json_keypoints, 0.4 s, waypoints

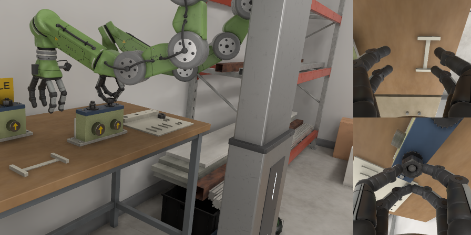R 520 42 155, 10 -16 -98, 84 54 0, 27, tips 19 -21 146, 18 22 146, -18 5 141, -18 -6 141. L 487 352 164, -1 0 -100, -100 -1 1, 70, tips 18 43 146, 18 -43 146, -18 -43 146, -18 43 147. Base. Camera -428 957 426, 54 -80 -25, -81 -58 9
{"right": {"points": [507.6, 61.8, 273.1, 500.1, 29.4, 155.4, 539.3, 54.6, 155.2], "thumb": [18.8, -20.7, 146.2], "index": [18.4, 21.9, 146.4], "middle": [-18.4, 4.8, 141.2], "ring": [-18.4, -6.1, 141.3]}, "left": {"points": [487.5, 352.5, 283.7, 442.0, 351.9, 163.9, 531.8, 352.9, 163.4], "thumb": [18.4, 43.0, 146.2], "index": [18.4, -42.8, 146.3], "middle": [-18.4, -42.7, 146.3], "ring": [-18.4, 42.9, 146.8]}, "base": [0.0, 0.0, 0.000]}

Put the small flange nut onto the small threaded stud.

{"right": {"points": [513.9, 62.7, 272.7, 492.6, 43.7, 155.1, 523.5, 36.5, 154.9], "thumb": [18.1, 0.3, 138.0], "index": [17.4, -9.1, 133.3], "middle": [-18.4, -7.2, 135.2], "ring": [-18.4, 6.0, 135.3]}, "left": {"points": [487.9, 352.4, 283.5, 442.3, 351.9, 163.8, 532.2, 352.9, 163.3], "thumb": [18.4, 43.1, 146.2], "middle": [-18.4, -43.0, 146.3], "ring": [-18.4, 43.7, 146.8]}, "base": [0.2, 0.0, 0.000]}
